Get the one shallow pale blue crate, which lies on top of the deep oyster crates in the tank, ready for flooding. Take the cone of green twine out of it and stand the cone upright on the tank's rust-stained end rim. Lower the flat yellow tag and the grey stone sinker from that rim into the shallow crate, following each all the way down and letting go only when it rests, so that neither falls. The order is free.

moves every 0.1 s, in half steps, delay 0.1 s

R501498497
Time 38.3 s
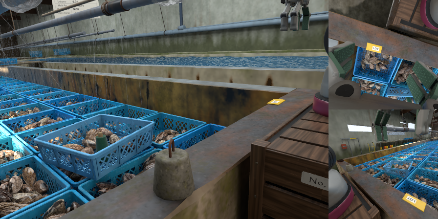C516 R616500464500600501430500428112

R486504499500506500500
R460512501497516499500
R434522504496526497500
R415532507496534497500
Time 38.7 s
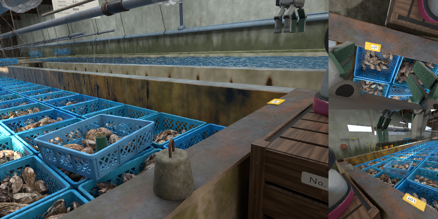C516 R612501465500600500427500432112

R406536508497536499500
R404536507497538499500
R403534505497538499500
R404536507498538501500
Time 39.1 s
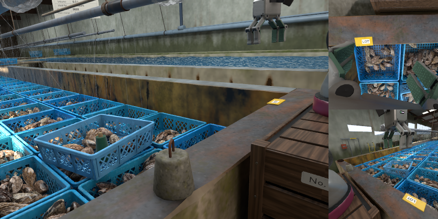C516 R590510467503600496410501457112

R404536507496538502500
R404536507496538502500
R402534508496538502500
R402534508496538502500
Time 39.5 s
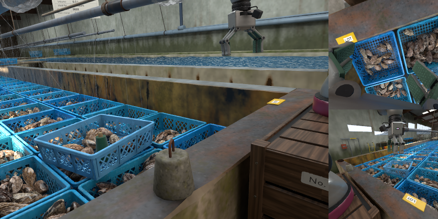C516 R569518468502600493401501484112

R404536507496538502500
R404536507497538504500
R403534510497538504500
R403534510496538505500
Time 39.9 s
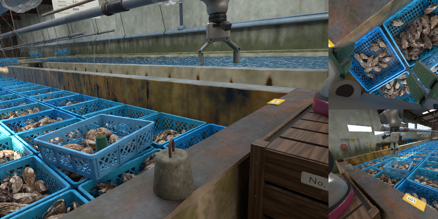C516 R548526470500600490401501512112

R404536507496538505500
R404536507496538505500
R403536510497538504500
R403534510497538504500
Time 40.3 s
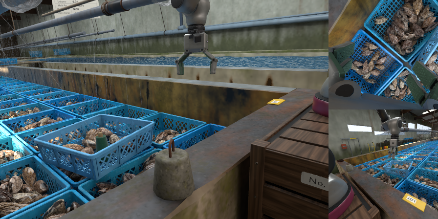C516 R527534472495599488408501539112

R405534509496538505500
R405536509496538505500
R403536510498538505500
R403534510498538505500
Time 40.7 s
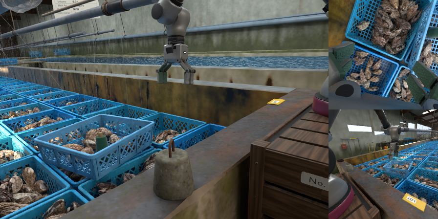C516 R507543474491599487423501563112

R403534510498538505500
R405534509498538505500
R405534509498538505500
R404534511498538505500
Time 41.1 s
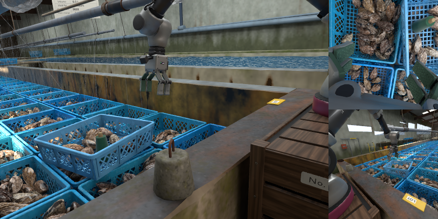C516 R486551476485598489443501582112

R404536511499538507500
R404534511499538507500
R404534511499538507500
R404534511501540506500
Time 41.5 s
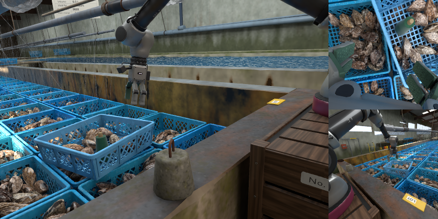C516 R468558478480598492465501594112

R405536510501540506500
R405536510501538506500
R406544512501538506500
R408550511502536508500
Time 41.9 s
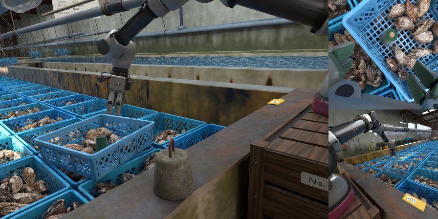C516 R444568480476597499497501600112

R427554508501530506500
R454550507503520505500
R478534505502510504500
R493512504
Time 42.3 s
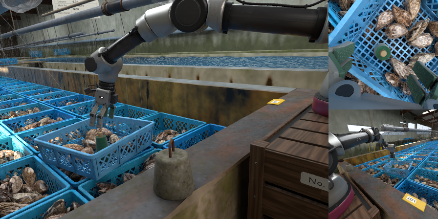C516 R431578481474596503515500599112

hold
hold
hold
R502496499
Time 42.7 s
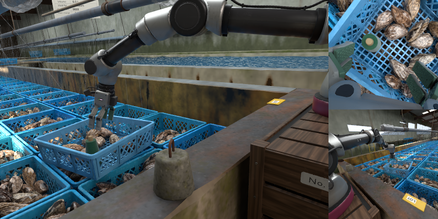C516 R430580481473596504516500599112

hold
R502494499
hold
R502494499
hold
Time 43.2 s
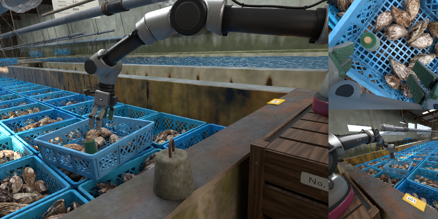C516 R430580481473596504516500599112

hold
R496496493502492504492
R489496488502484508500
R481496481501478511500
R478496476500472513500
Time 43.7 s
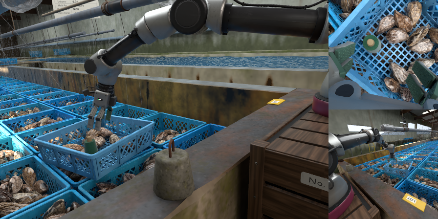C516 R429580480470595503510500599111

R474496473499468514500
R474496473497468515500
R474504473497468515500
R477516474497470515500
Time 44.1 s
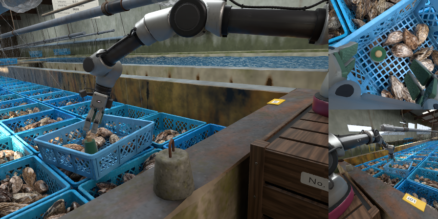C516 R422580474460591494485500599104

R482546480497476511500
R489568488498484508500
R496568493497492504500
R501552497
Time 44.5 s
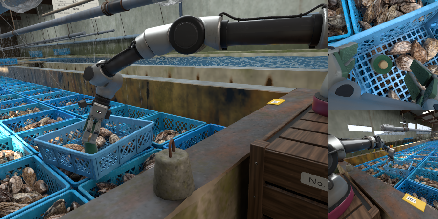C516 R419591471456589486470500595104

R502540499
R502534499
R502518499
hold
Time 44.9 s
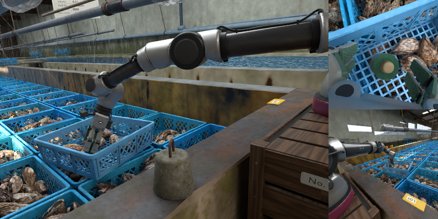C516 R419600470456588486470500595104

hold
hold
R502496499500500500460
R502496499500500500460
R502496499500500500460
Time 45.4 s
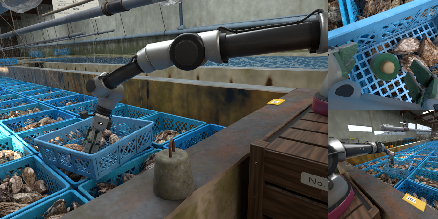C516 R418600470455588486470500595104

hold
R502496499501500502460
R502496499501500502460
R502496499500500500470
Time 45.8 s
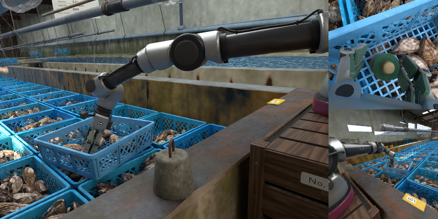C516 R418601470455588486470500595066

hold
hold
hold
R504492498
R502468499
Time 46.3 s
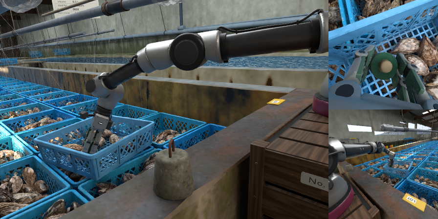C516 R418600470455588486470500595045

R502436499
R502406499
R509392495500498500500
R524390485500496500500
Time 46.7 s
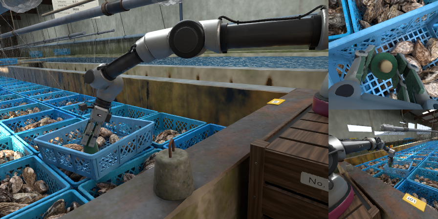C516 R419590470455588486470500595045

R540400474500494500500
R559416461500492500500
R573430454499492498500
R582444446499490498500
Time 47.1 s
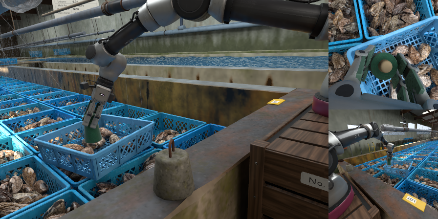C516 R426570465455588485466499594045

R585454443499488498500
R587458442499488498500
R587458442499488498500
R587460442499488498500
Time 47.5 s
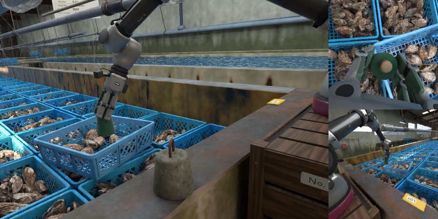C516 R444559454456588482460499592045

R587460442499488498500
R588460441499488498500
R588460441497488499500
R587460442497488499500
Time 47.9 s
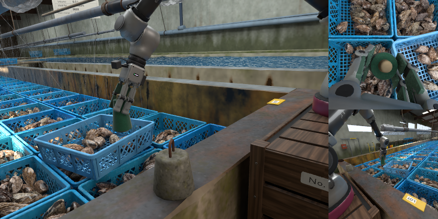C516 R463551441458588478452499588045

R588460443500488500500
R587460442500488500500
R587460442499488498500
R588460441499488498500
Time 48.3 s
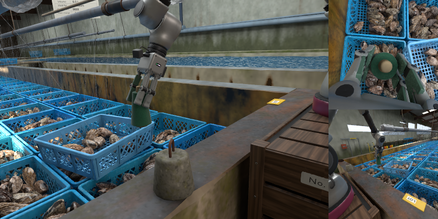C516 R481544429460588475445499584045

R588460441499488498500
R587460442499488498500
R587462442499488498500
R588466441500488500500
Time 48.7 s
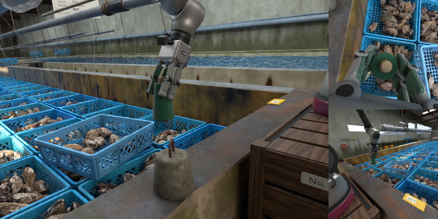C516 R500536417462588472439499579045

R590468440500488500500
R591474437499488498500
R591482437499488498500
R589498438497486499500
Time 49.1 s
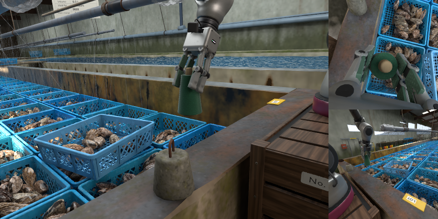C516 R519530405465588469433499574045

R587514442497488499500
R571540450499490498500
R551558463500492500500
R528558480
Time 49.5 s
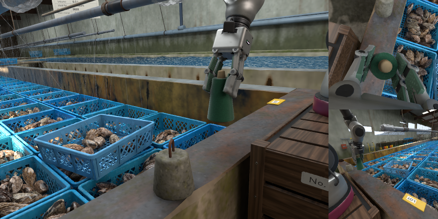C516 R537533393467588466427499568045

R511542492
R504522498
R502506499
hold
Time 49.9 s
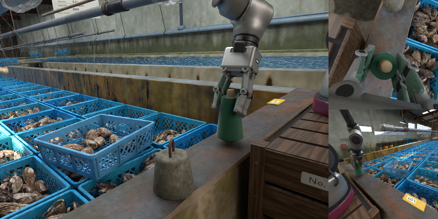C516 R541543390468588465426500567045

hold
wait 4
R501498497
hold
hold
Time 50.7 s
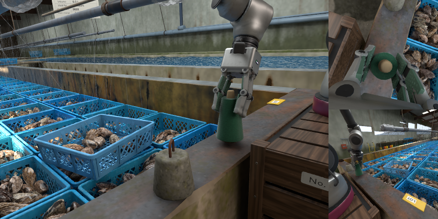C516 R541544390469588465425500567045

hold
R500498500
R500502500
R502506499
R502508499
R502508499
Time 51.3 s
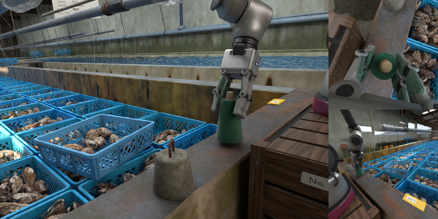C516 R541545390469588465426500567045

R502508499
R502506499
R502496499
hold
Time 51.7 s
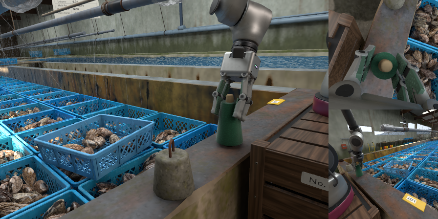C516 R541546390469588465426500567045

hold
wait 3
R502498499500500500529
hold
hold
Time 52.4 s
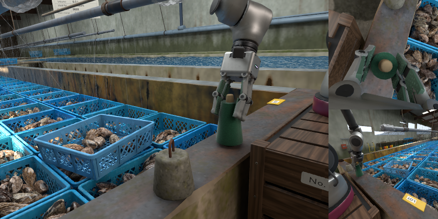C516 R541546390469588465425500567045

hold
hold
hold
R505482502
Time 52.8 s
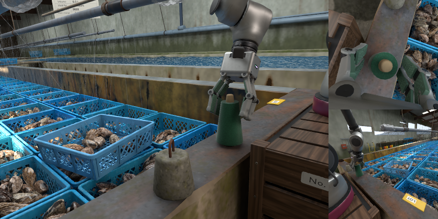C516 R541546390469588465425500567074

R510458506500498500500
R521440523500496500500
R538436545502492499500
R552446563502490499500
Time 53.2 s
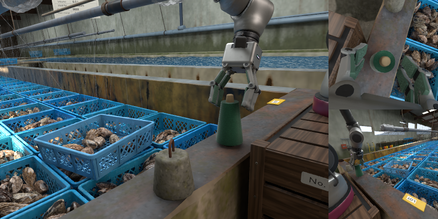C516 R543539392469588465424500566074

R561464574502492499500
R564480581502494499506
R565490583502496499500
R565498583
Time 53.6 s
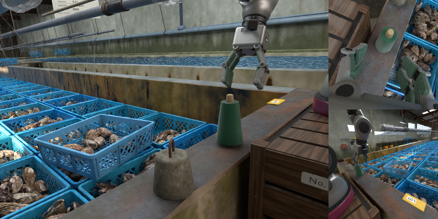C516 R553531405471588463421500561074

R565504583504502498500
R565508583504504498500
R565510583503506496500
R565512583503508496500
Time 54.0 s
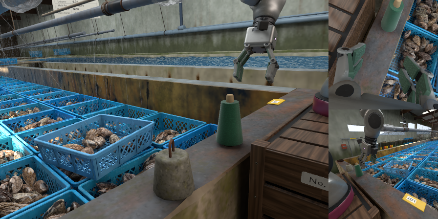C516 R566531423471588463421499561081

R567512582502510499500
R565510583502510499500
R565512583503510496500
R567512582503508496500
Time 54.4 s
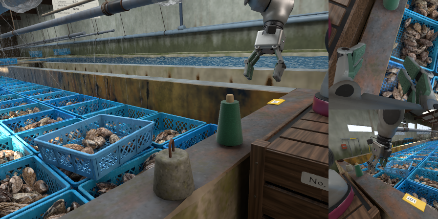C516 R582533443469589466425499567081

R567512582
R564512581
R564512581504500498500
R564518579504498498500
